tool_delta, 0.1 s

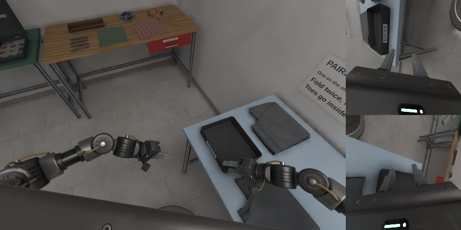R 249 710 230, -64 67 37, -56 -74 36, 44. L -35 711 289, 73 67 13, -65 74 -16, 44. Base. Head 8 54. Camera 1626, 0 81 59, 100 0 0

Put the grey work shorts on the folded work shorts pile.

R500499499 L500499501500500500500 B512500500 E499500
